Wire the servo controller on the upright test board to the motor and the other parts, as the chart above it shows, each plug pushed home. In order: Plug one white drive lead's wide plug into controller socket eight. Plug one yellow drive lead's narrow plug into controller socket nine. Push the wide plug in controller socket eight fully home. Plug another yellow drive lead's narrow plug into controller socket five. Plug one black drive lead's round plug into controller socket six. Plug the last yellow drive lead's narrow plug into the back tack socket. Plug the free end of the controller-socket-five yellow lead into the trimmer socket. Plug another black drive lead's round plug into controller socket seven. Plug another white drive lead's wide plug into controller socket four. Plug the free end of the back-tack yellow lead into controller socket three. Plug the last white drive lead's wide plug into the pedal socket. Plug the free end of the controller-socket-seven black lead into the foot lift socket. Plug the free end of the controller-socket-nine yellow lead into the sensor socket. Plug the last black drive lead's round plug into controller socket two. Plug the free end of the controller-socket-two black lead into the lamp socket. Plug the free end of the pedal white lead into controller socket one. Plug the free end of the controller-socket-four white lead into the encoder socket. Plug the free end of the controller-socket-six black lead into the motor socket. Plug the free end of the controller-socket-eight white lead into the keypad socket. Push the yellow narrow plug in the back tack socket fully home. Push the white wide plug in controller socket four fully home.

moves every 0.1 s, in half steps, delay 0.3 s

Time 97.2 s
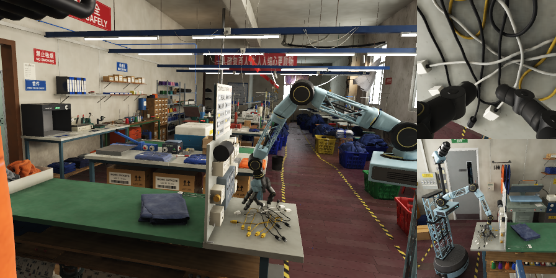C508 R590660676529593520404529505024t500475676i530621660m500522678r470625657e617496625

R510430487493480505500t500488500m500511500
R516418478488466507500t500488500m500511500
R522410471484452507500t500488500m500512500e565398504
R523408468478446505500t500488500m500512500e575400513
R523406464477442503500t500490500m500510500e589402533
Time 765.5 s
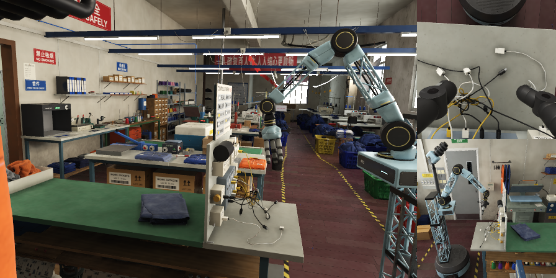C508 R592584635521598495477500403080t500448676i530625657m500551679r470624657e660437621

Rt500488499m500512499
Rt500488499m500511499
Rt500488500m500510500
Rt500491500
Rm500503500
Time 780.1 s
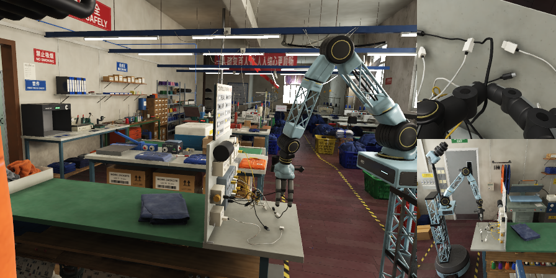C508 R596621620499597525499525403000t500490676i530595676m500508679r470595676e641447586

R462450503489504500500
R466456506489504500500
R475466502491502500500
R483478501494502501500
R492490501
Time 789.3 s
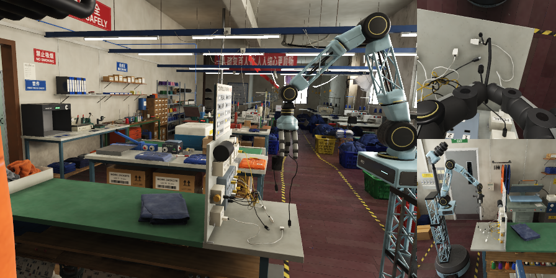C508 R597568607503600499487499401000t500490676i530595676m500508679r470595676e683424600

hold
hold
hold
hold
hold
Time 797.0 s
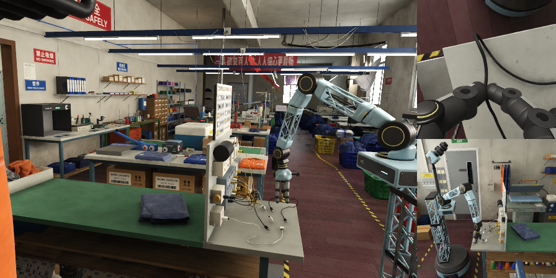C508 R630661703516598492453500412000t500490676i530595676m500508679r470595676e643486672

hold
hold
Rt500512494i500503499m500480489r500503499
Rt500501498i500514492m500494495r500514493
Rt500489499i500524486m500509498r500517491
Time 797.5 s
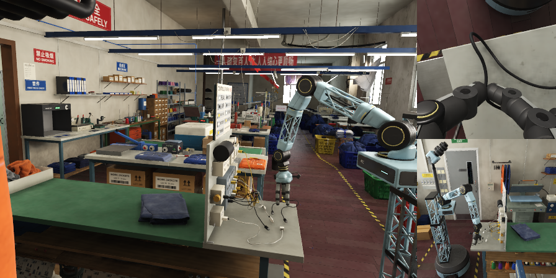C508 R630662703515599492452500412000t500490676i530595676m500508679r470595676e643487673

Rt500485500i500521486m500515499r500520487
Rt500485500i500515488m500515500r500516489
Rt500491501i500509493m500509501r500513490
Rt500497501m500503501
hold
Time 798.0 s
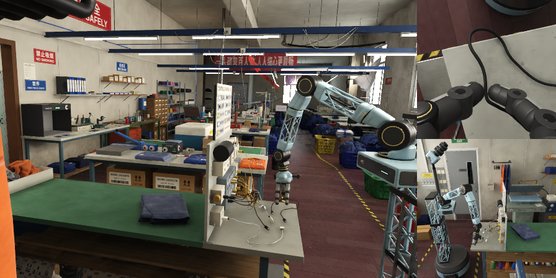C508 R630662703515599492452500412015t500480675i530617663m500518677r470615665e643487673

R500496500t500496500m500504500
R500490500t500493500m500507500
R499480498500498500500t500490500m500510500
R500470496500496500500t500488500m500511500
R498460495500494500500t500489500m500511500
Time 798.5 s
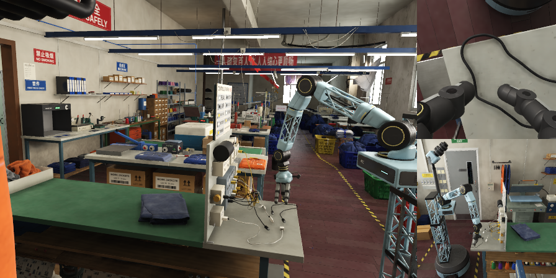C508 R630662703515599492452500412030t500473676i530625657m500525678r470624658e643486672

R498456490499494498500m500507500
R491450480499492498500t500500499m500499500
R485446465499490498500t500499500m500501500
R478440451499486498500t500496500m500504500
R474438440498484496500t500491500m500509500
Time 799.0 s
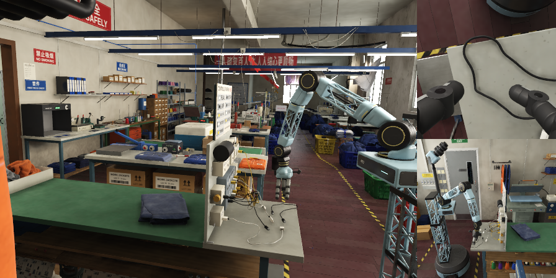C508 R630653702516598493456500410057t500459676i530625657m500539678r470624658e645477667

R471436434498484496500t500489500m500511500
R468434433498484496500t500488500m500511500
R470434432498482496500t500488500m500511500
R470436432498482496500t500488500m500511500e506452434
R469436435498484496500t500488500m500512500e509454435
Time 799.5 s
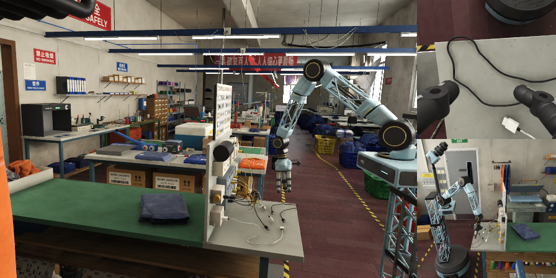C508 R624638689518598494468500405070t500453676i530625657m500546678r470624658e645465655

R471436434498484496500t500490500m500510500e512456438
R472436436498484496500e516458443
R473440438499484498500e516462447
R475450448497488499500e515470459
R484466463497492499500e509482472
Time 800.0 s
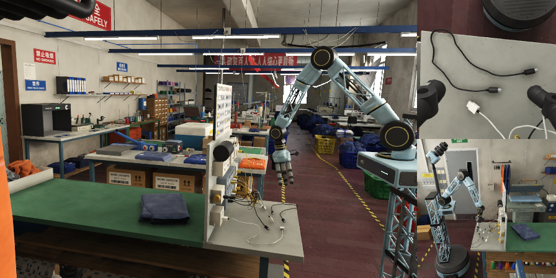C508 R616620671521598497483501401104t500436676i530625657m500563679r470624658e647452638

R489482481499496498500e505492487
R495492493499498498500e503498497
hold
hold
R502500499
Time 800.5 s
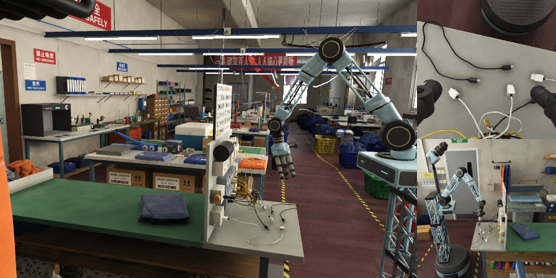C508 R611609659522597499493500400109t500433676i530625657m500566678r470624658e651445628

hold
hold
hold
hold
R500502500500512500500t500505500m500498500
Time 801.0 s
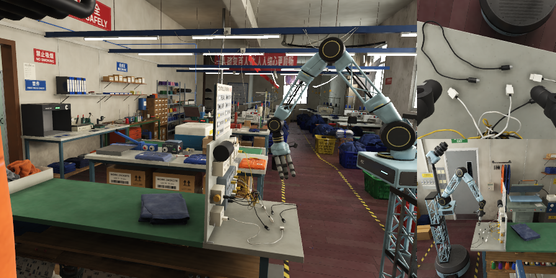C508 R611608659523597498494500400110t500433676i530625657m500566678r470624658e651445628

R501506502501526502500t500509500m500494500
R502514505502546504500t500511500m500491500
R503518507502564504500t500509500m500489500
R503520507503574503500m500489500
R503520507503580503500t500504500m500489500
R505522507503582503500t500505500m500489500
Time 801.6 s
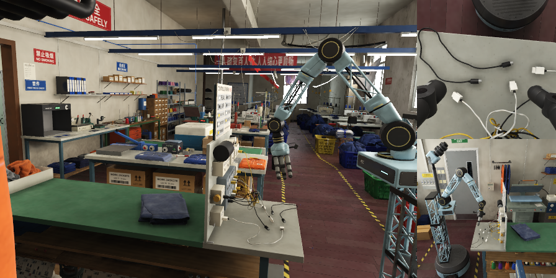C508 R611611660520598494469500405094t500442676i530625657m500559678r470624658e650446629

R504522509503582503500t500506500m500489500
R503520507505580502500t500508500m500488500e490508498
R505520507504580500500t500510500m500488500e489506494
R504520505504580500500t500511500m500488500e487508495
R505522507504580500500t500512500m500488500
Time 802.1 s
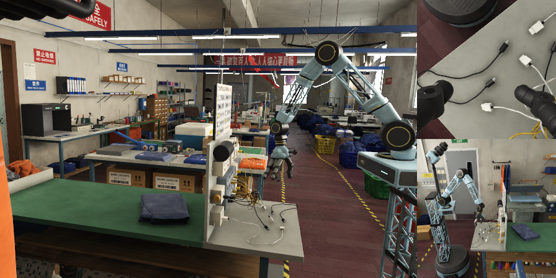C508 R612616662510598486412502453070t500449676i530625657m500542678r470624658e648449631

R505522507504580498500t500512500m500489500
R504522505505580498500t500512499m500494499
R502520505505580498500t500512499m500496499
R502522505503580497500t500503499m500495499
R502522505503580497500t500508497i500496504m500484495r500498502
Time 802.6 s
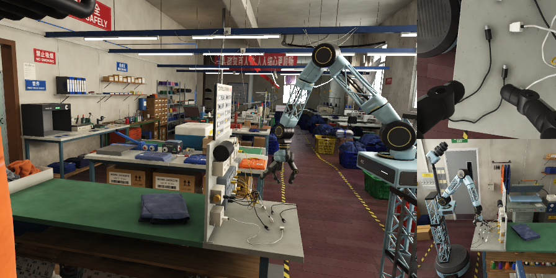C508 R612622663500599486404504527037t500464676i530625657m500524679r470624658e644451629

R499522507503580497500t500502500i500500499m500500501r500501499e471518478
R496520506500580496500t500503501i500501499
R494522507500580496500t500502501m500508502
R493522510500582496500t500502499i500500501m500496498r500501499
R492522508500580496500t500502500i500500501m500501500r500502498
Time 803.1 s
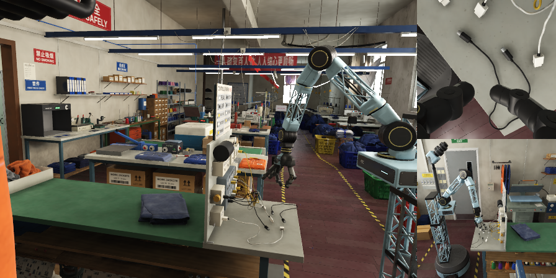C508 R613628665495600491450505586019t500474675i530623658m500516677r470623658e636456624

R492520506498580496500
R492522508498580496500e464532472
R492522508497580497500i500501499
R493522505497580497500
R494522507497582497500
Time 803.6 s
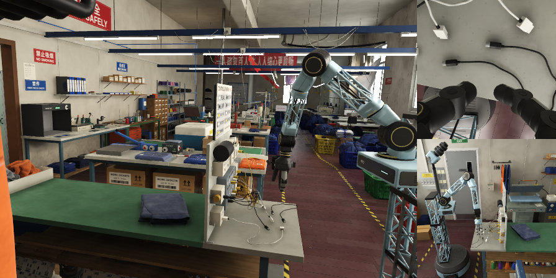C508 R611634667494600494524507597021t500476675i530624658m500521678r470623659e627463618

R492522508497582497500
R492522508496580500500e475532487
R492522508496580500500
R492524508496576500500
R488528507496570502500
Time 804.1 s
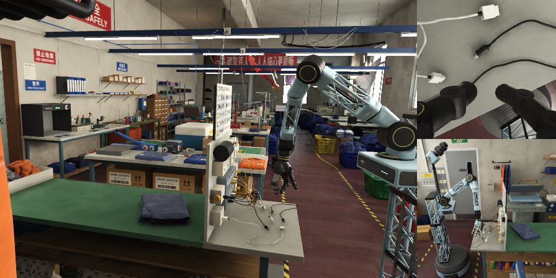C508 R609639669494600495580508559022t500476675i530625657m500521678r470623659e621470614

R484544509496554502500
R478556510498536501500
R478564505500518500500e471556515
R481562502e475554513
R490554502e481546517
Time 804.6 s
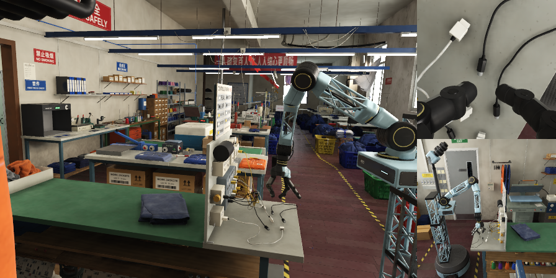C508 R605649671491599496599509494022t500476675i530625657m500521678r470623659e613482615

R496544502e488536516
R501530502e492524512
R500518500e495516509
R499508498e497506503
Re500502500
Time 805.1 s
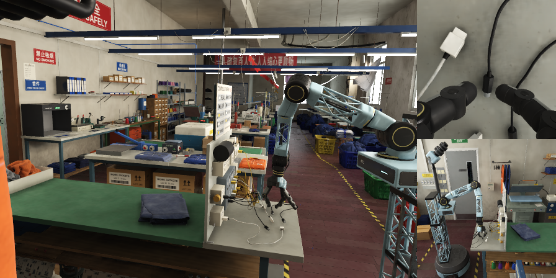C508 R602663672491600497599509489022t500476675i530625657m500521678r470623659e609493618

hold
hold
hold
hold
R498500501
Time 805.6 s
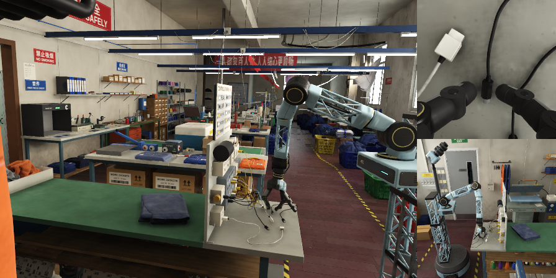C508 R602666672490599497599509489022t500476675i530625657m500521678r470623659e608495619

hold
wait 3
R502504499
R501508497501498502500
R501510497
R501508497
